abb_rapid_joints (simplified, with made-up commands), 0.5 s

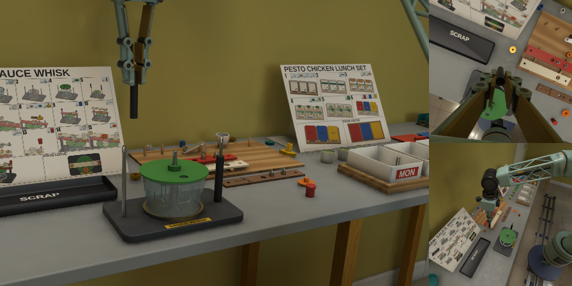R joints 71 27 84 -1 68 4, 284 -758 1145, 0 -2 -100, -97 -26 1, 16. Torso joints 22. Base. Camera 651 259 1303, -48 -83 -28, -87 48 6
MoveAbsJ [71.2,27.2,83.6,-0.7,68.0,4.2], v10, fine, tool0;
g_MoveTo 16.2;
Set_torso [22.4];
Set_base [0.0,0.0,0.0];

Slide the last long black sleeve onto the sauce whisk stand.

MoveAbsJ [63.2,19.6,94.3,0.0,66.1,11.9], v300, fine, tool0;
g_MoveTo 0.4;
